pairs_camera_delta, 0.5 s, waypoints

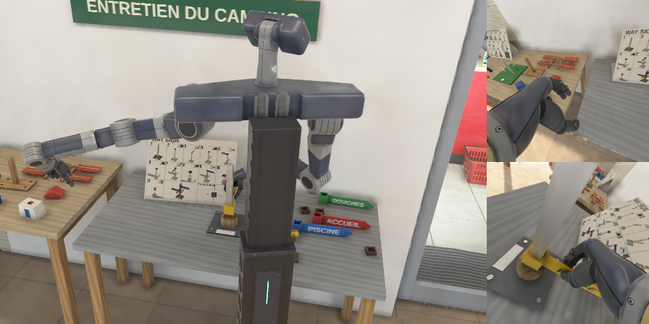R -47 151 2002, -10 92 37, -98 -15 12, 3, tips 15 36 124, 23 54 125, 6 54 125, -11 43 56, -22 42 51. L -657 64 1714, 35 71 61, 47 43 -77, 56, tips 15 -12 125, 24 -82 125, 6 -83 125, -10 -40 66, -21 -40 59. Base. Camera 1938, 3 -88 -48

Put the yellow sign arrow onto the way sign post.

R: position x=+1 y=-11 z=-5 rotation rx=-0.1 ry=+0.0 rz=+0.0 grip=+21 thumb thumb_x=+0 thumb_y=-13 thumb_z=+0 index index_x=+0 index_y=+15 index_z=+0 middle middle_x=+0 middle_y=+15 middle_z=+0 ring ring_x=+0 ring_y=-2 ring_z=+4 little little_x=+1 little_y=-2 little_z=+2 | L: position x=+0 y=+0 z=+0 grip=+1 thumb thumb_x=+0 thumb_y=+0 thumb_z=+0 index index_x=+0 index_y=-1 index_z=+0 middle middle_x=+0 middle_y=+0 middle_z=+0 ring ring_x=+0 ring_y=+0 ring_z=+0 little little_x=+0 little_y=+0 little_z=+0 | base forward=+0 left=+0 turn_left=+0.0
